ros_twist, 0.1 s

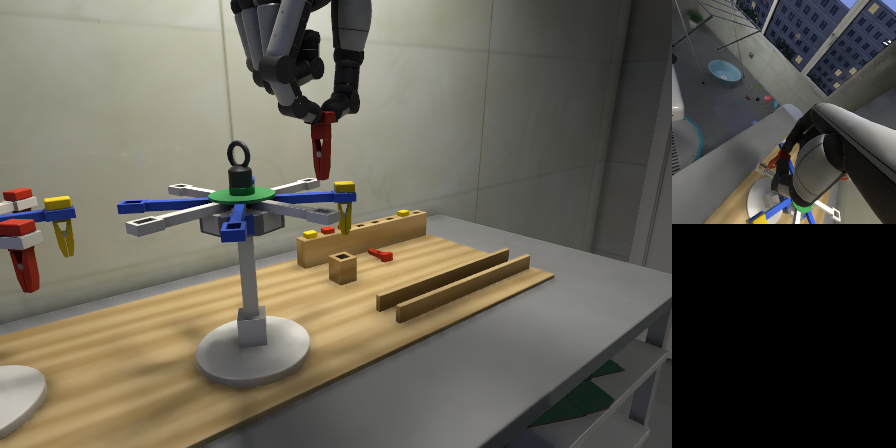R 468 286 303, -3 2 -100, -58 81 3, 3, tips 25 49 154, 26 83 156, 9 64 89, -15 61 79, -31 59 72. Base. Camera 64 407 329, 91 -31 -29, -33 -95 -2

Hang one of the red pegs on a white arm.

twist: {linear: {x: -0.005, y: -0.001, z: -0.058}, angular: {x: 0.00, y: 0.00, z: 0.00}}
gripper: {position: 0.000}
thumb: {thumb_x: 0.000, thumb_y: 0.000, thumb_z: 0.000}
index: {index_x: 0.000, index_y: 0.000, index_z: 0.000}
middle: {middle_x: 0.000, middle_y: 0.000, middle_z: 0.000}
ring: {ring_x: 0.000, ring_y: 0.000, ring_z: 0.000}
little: {little_x: 0.000, little_y: 0.000, little_z: 0.000}
cmd_vel: {linear: {x: 0.000, y: 0.000}, angular: {z: 0.00}}
